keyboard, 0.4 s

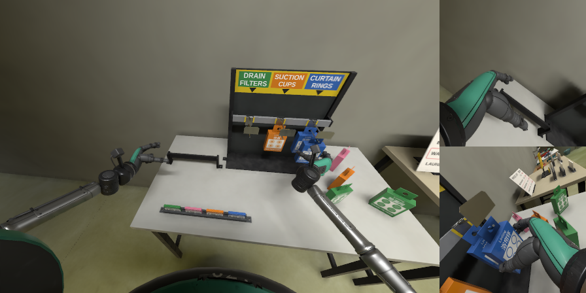R 396 459 439, 11 36 93, 99 0 -11, 80, tips 15 -4 125, 24 91 126, 6 91 125, -10 43 56, -22 41 51. L -258 464 450, 76 38 52, 57 -1 -82, 96, tips 15 12 123, 24 -105 125, 6 -107 125, -10 -40 66, -21 -39 59. Base. Head 6 43. Camera 653, 0 69 73, 100 0 0

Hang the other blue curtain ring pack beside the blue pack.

R> f1 w2 x15
